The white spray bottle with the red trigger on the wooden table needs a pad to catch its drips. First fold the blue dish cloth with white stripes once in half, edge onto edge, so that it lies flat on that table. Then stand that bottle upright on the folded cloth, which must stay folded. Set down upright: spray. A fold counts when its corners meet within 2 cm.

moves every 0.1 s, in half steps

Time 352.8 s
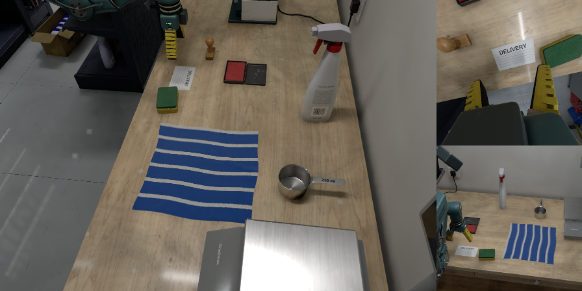C551 R460658479500600500487500401092e390624492

hold
B500495500
B500481500
B500466500
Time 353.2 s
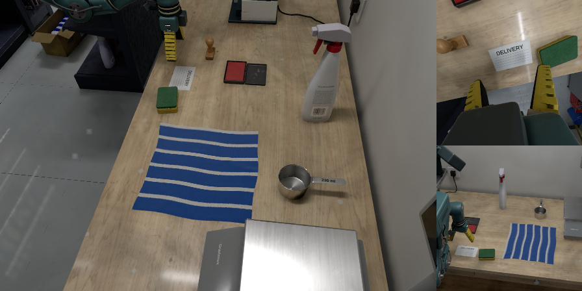C551 R460658474500600500487500401092e390624489

B500457500
B500456500
B500465500
B500482500
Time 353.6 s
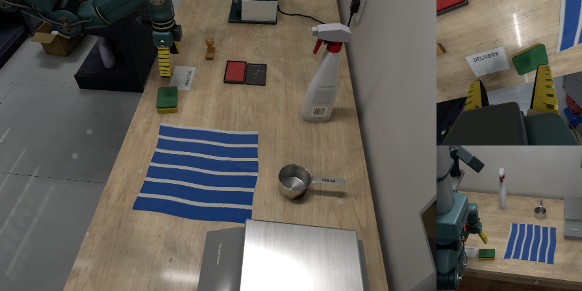C551 R457658456500600500487500401092e388624471

hold
hold
hold
hold
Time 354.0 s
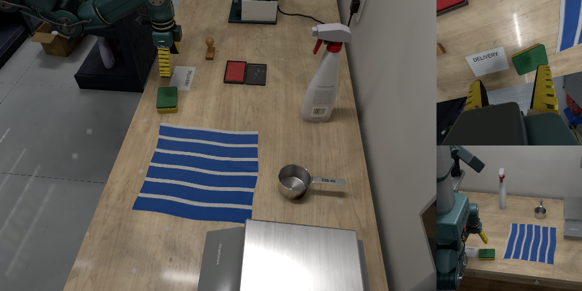C551 R458658457500600500487500401092e388624470

hold
hold
R498500477500498500460
R496498455500494500460
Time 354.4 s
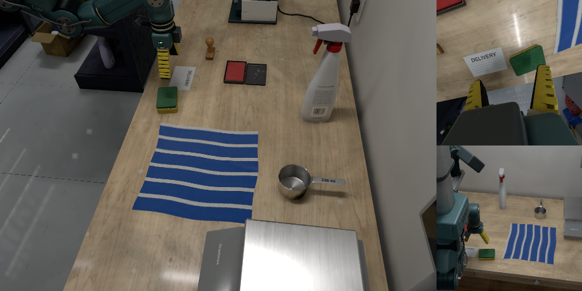C551 R457658454500600500488500401088e388624470

R495498431500490500460
R493498414500490500460
R491498404500488500464
R490496399498488499500
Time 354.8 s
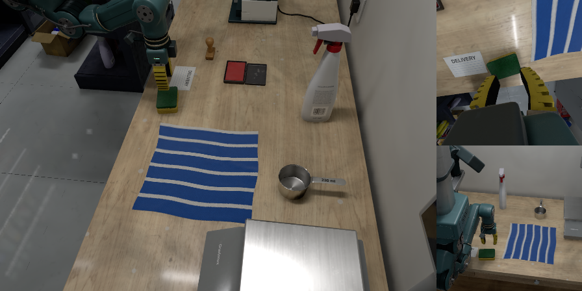C551 R455658435500600501497501400038e392623468

R491496397497488500500
R491496397497486500500
R491496397497486500500
R489496397497488500500
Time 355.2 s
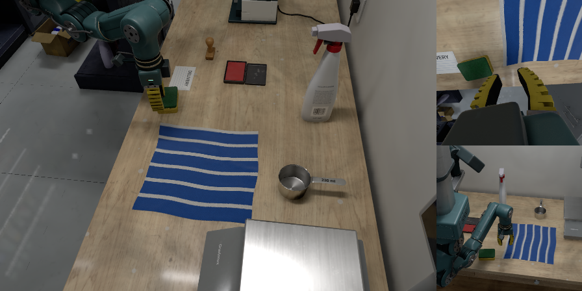C551 R453657412500600501507501400036e400622461

R491498397497488500500
R491498397497488500500
R491496397497486500500
R491496397497486500500
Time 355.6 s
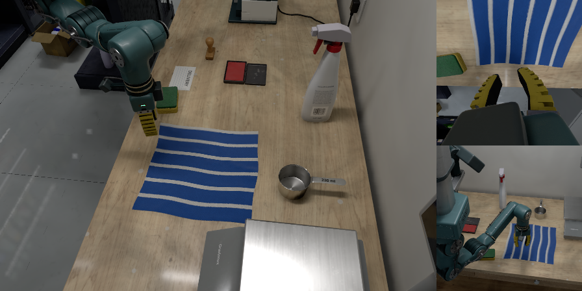C551 R451657389500600501517501401036e408619449

R491496397498488499500
R490496399498488499500
R491496397497488500500
R493496398497488500500
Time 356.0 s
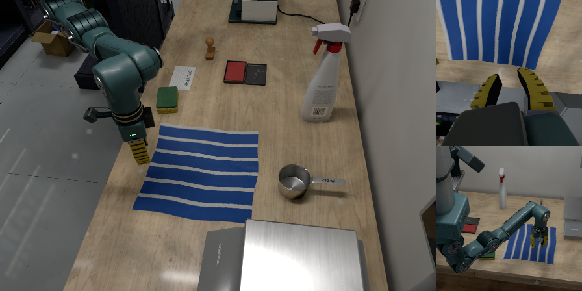C551 R449656366500600501526501404036e415613433

R493496404497488500500
R493498417497488500500
R495498437497492500500
R497498456498494499500
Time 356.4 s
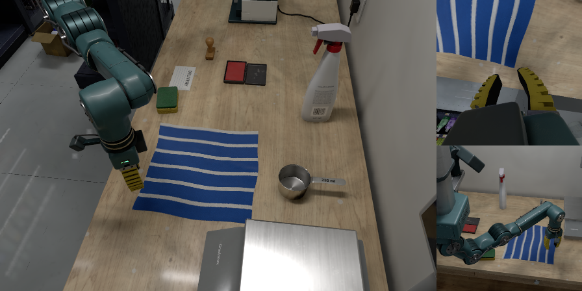C551 R447656350500600501533501406036e419604419

R499500479
R502500494
hold
hold
R500500500
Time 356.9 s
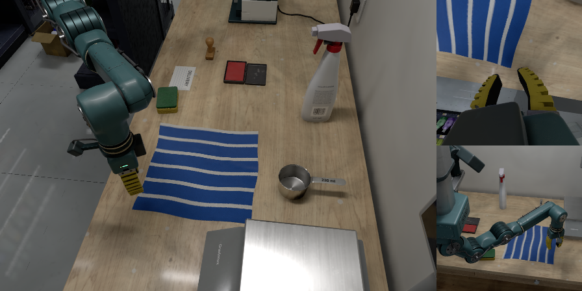C551 R447656348500600500534500406036e419603417

R500510500e500508503
R500526500e500522503
R500540500e500534503
R500540500e499538502
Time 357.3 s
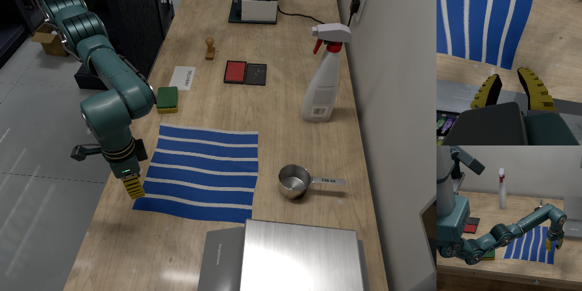C551 R447661348500600500534500406036e419607417

R500538500e499538502
R500536500e500536503
R500532500e502534501
R500524500e500530500
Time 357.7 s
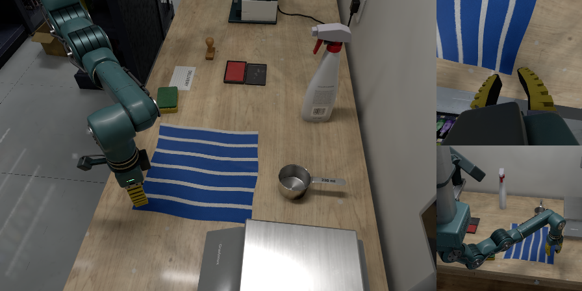C551 R447669348500600500534500406036e419615417

R500512500e500520500
hold
hold
hold
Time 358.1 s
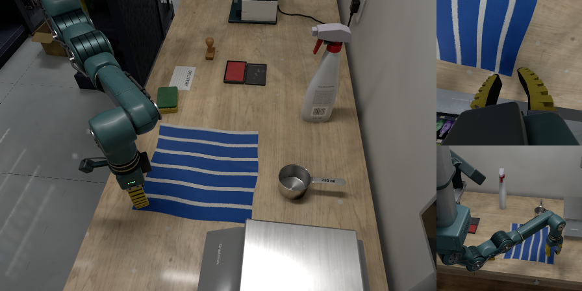C551 R447671348500600500534500406036e419618417

hold
R500504500
R502514501
R502526504499500502500
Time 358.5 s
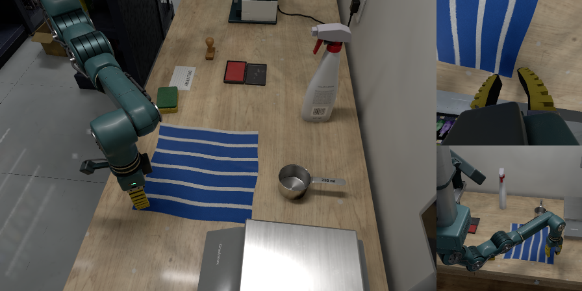C551 R447673348500600500534500406036e419618417

R502534507
R502534507
R500528503
R500522500
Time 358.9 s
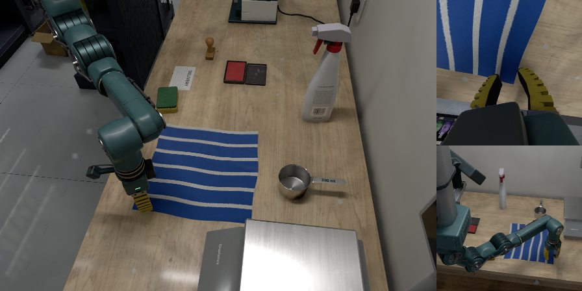C551 R448679349499600500534500406036e419622419

R500510500
hold
R500500500
R500504500
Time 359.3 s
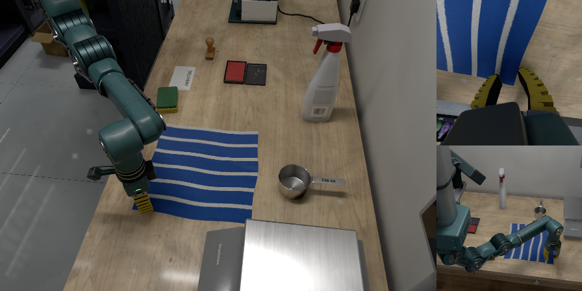C551 R448680350500600500534500406036e419622419

R500506500
R500508500
R500508500
R500508500
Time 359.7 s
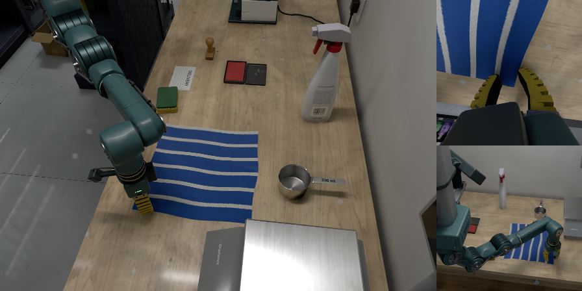C551 R448682350500600500534500406036e419623419

hold
hold
hold
R500502500
R500506500
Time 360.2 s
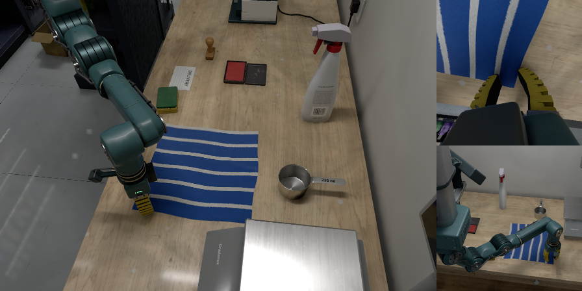C551 R448683350500600500534500406036e419623419

R500508500
R500506500
R500506500
R500508500
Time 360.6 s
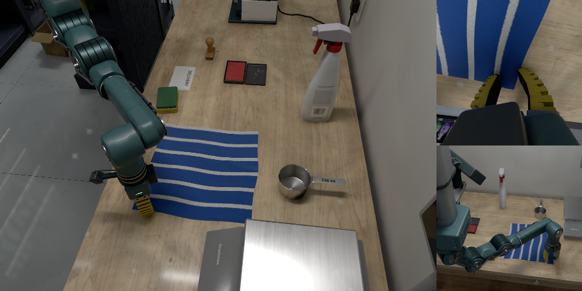C551 R448684349500600500534500406036e419623419

R500506500
hold
hold
R499506502500500500490
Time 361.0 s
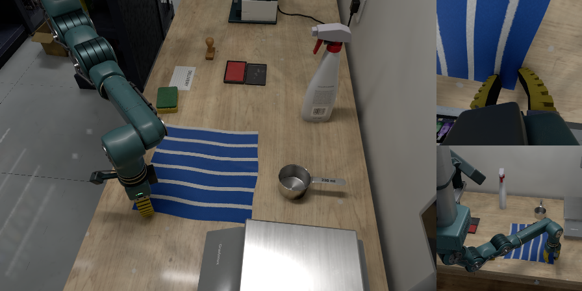C551 R448684349500600500534500406036e419623419

R499506502500500500490
R499508502
hold
R499506502500500500492
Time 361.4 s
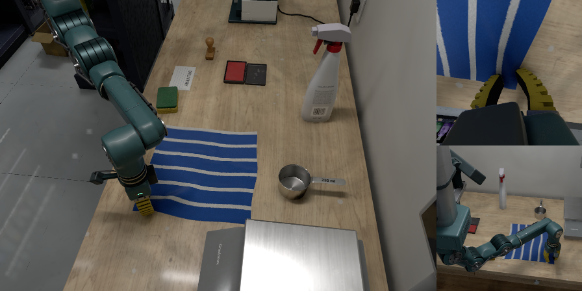C551 R448684349500600500534500406026e419623419

hold
hold
hold
R499506502500500500490
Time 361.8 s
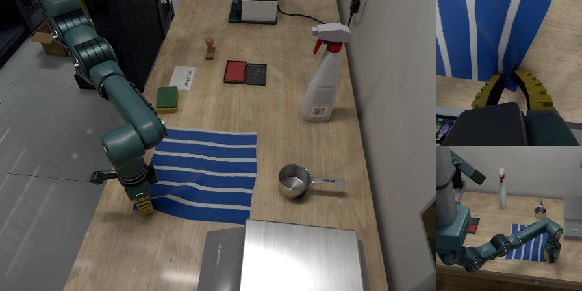C551 R448684349500600500534500406019e419623419

R499508502500500500490
R500506500500500500492
R500506500500500500493
R499506502500500500493
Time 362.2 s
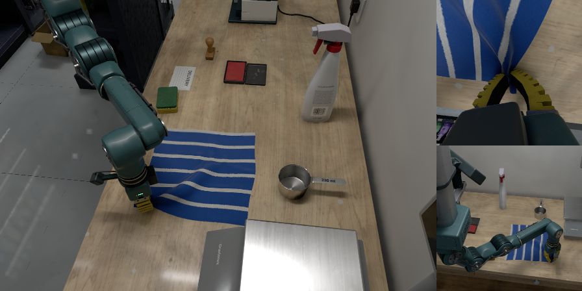C551 R448685349500600499534500406003e419624419

hold
hold
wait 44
R499500502
hold
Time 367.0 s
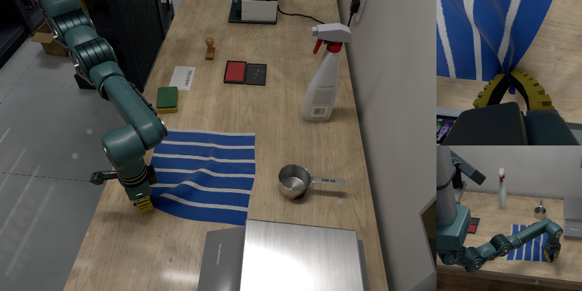C551 R448685349500600499534500406003e419624419

hold
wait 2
R500500500500500500505
hold
hold
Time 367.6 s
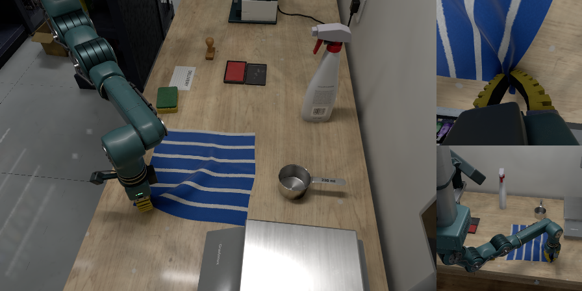C551 R448685350500600499534500406003e419624419

hold
hold
hold
R500502500500500500495
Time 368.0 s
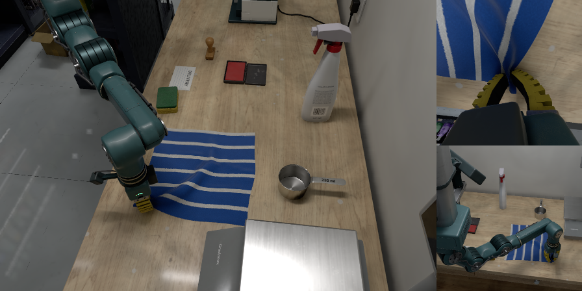C551 R448685349500600499534500406008e419624419

R500502500500500500495
R500502500500500500495
hold
hold
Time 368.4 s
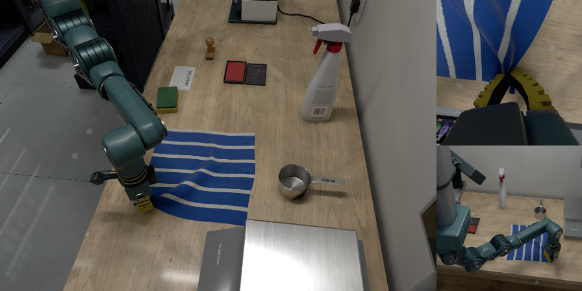C551 R448685349500600499534500406002e419624419

hold
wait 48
R503488515498508499500
R505476532496516499500
R505464548494522498500
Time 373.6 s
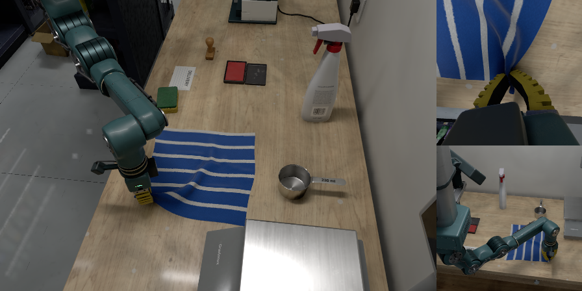C551 R448681354500600497526497404002e418626423

R507454558493526496500
R508448563491530495500
R508450566490530497500
R506458562491532498500
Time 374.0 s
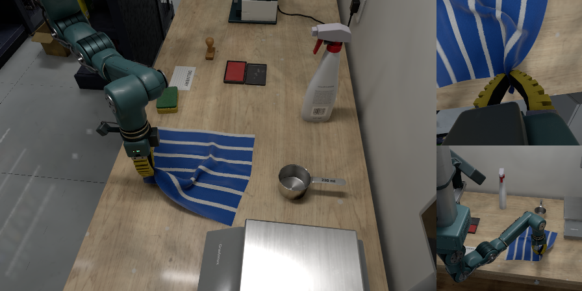C551 R450670368502599488504488401002e413631436

R506468559494532498500
R506482559497532500500
R504494558497534500500
R502508554499534502500
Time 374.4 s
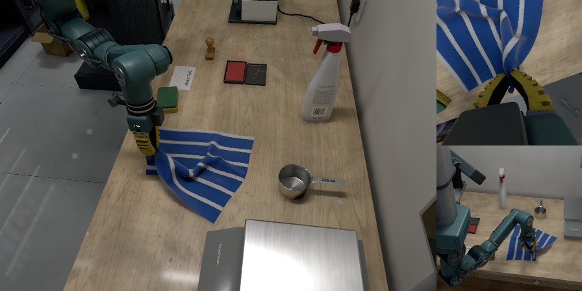C551 R451667381499599484479485404002e410634446

R499518551500532503500
R499524548499532504500
R499526548499532504500
R500524547500530503500
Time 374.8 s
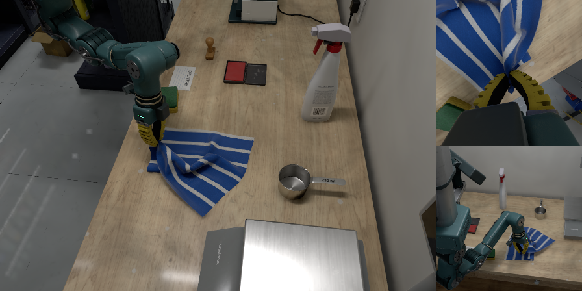C551 R451672392493599485456483412002e407638453

R498522543499528502500
R499518533500522500500
R498512522502514501500
R501504508
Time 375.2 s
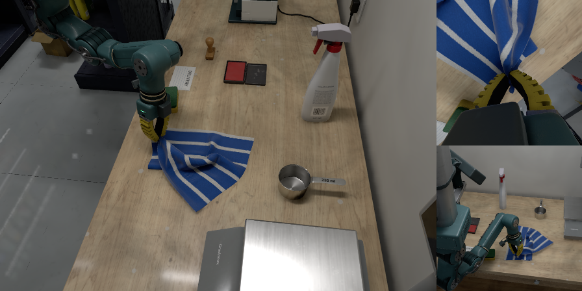C551 R451676398490598485444482419002e405640457

hold
R500502500
hold
R500502503
R501508508
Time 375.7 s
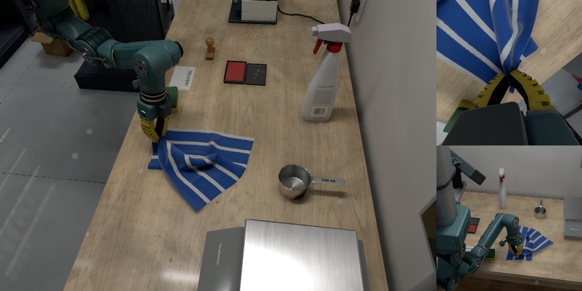C551 R451676399490598486444482419002e405640457

R500518518
R499524523501502498500
R501524524
R502520520
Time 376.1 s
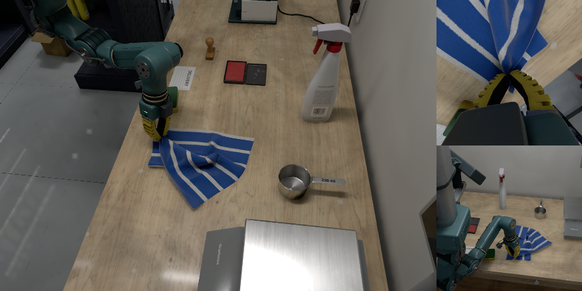C551 R451681403490599486443483419002e403642459

R502516517500500500521
R500506510
R499498504
R500494500
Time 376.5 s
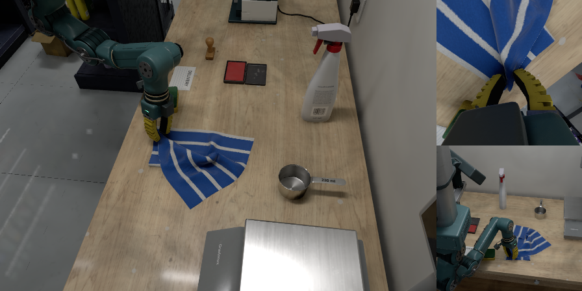C551 R451682406490599486443483419023e401643461

R501490498
R500474500
R501456496500498500508
R509446476501494496500
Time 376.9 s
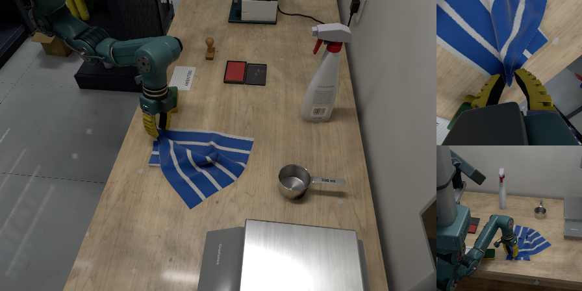C551 R451677405490599486444483419023e402641460

R520444454501488493500
R530462429502482488500
R538486412503478484500
R540496404503476484500
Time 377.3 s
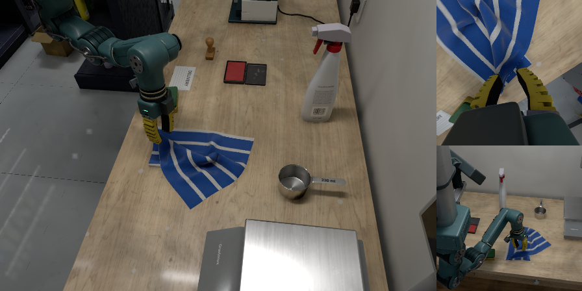C551 R457669391501599487453489412032e410636451

R543498403501476483500
R543502403501476483500
R540508404501476483500
R542510405500476482500
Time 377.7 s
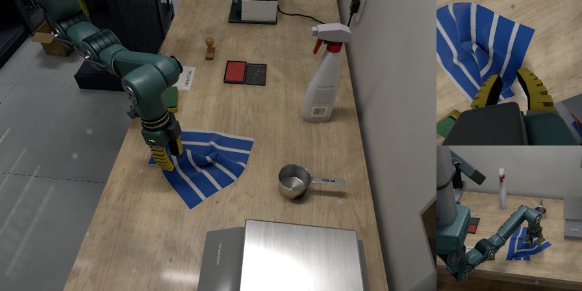C551 R466669369515599491469496405032e418629436

R541514407500476482500
R538516412500478484500
R535514420499480486500
R527510439499486489500
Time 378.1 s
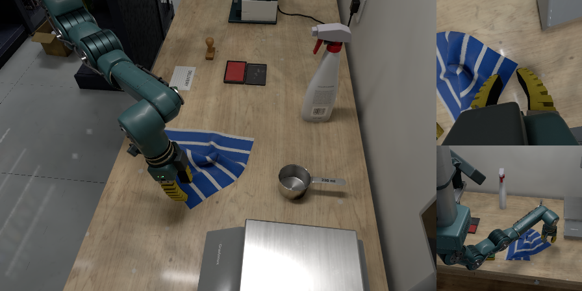C551 R475672350527596496486500401032e425618419

R517506460499490492500
R510506482
R504504495
hold
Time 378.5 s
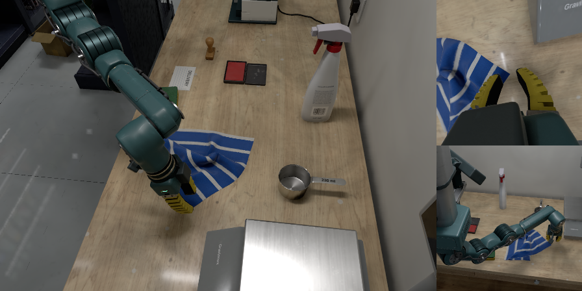C551 R477673345530595498491500400032e427613414

hold
R502512507501502506500
R501524514501504511500e511512509
R502530520501506514500
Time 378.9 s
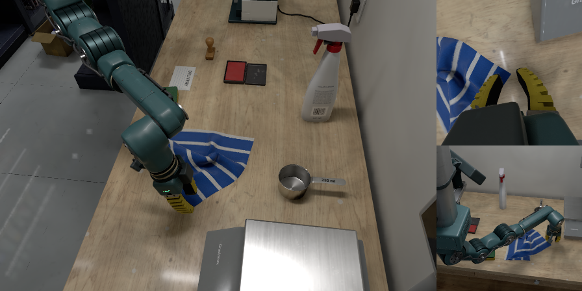C551 R477675346527596497489500401032e428614415

R499534520503506515500
R501530514501504511500
R501526508499502507500
R499524504
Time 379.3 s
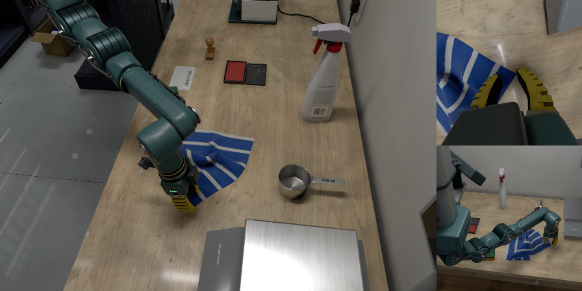C551 R477682349518598497486500401032e431616416

R502520501
R501512498
R500506500500500500491
R499506504
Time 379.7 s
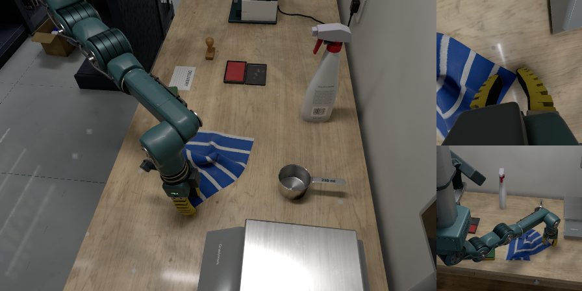C551 R478684349518598497486500401028e431616416

R498506509500500500487
R500506510
R500506510500500500491
R500506513502500501491
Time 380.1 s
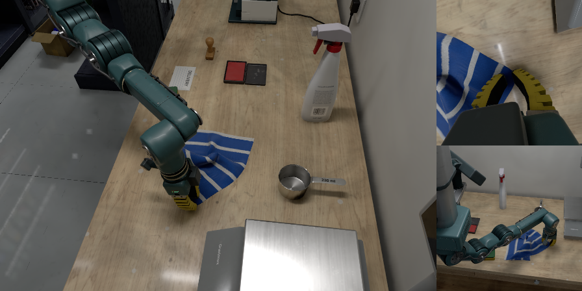C551 R478684351518598497486500401011e430618417

R500504513502500501494
R501502508500500500500
R500500503
hold
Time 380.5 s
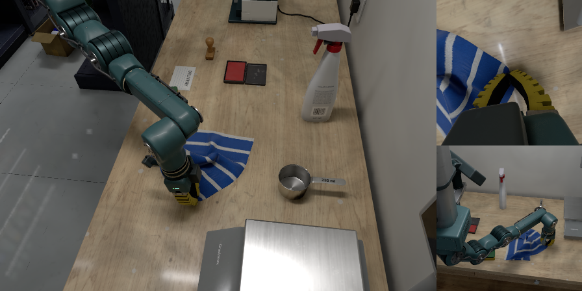C551 R478685353518598497486500401002e430619419

hold
hold
R500500500500500500506
hold
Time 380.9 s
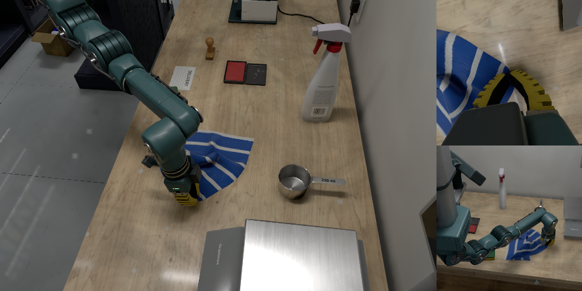C551 R478684353518598497486500401007e430619419

hold
hold
hold
hold
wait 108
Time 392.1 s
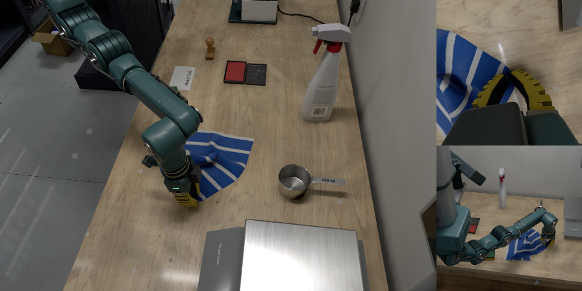C551 R478684353518598497486500401008e430619419

R499496502502500504512
R499490502501500508523
R499478494
R499468492
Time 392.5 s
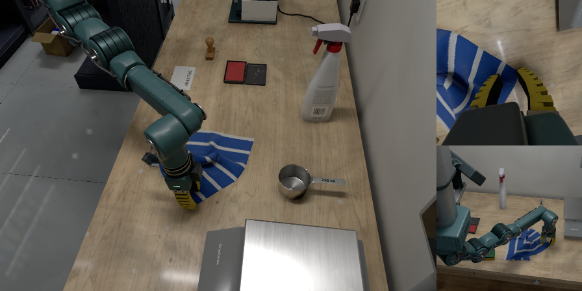C551 R478681352514599498486500401032e432617418

R496466486
R497474485
R498486490
hold
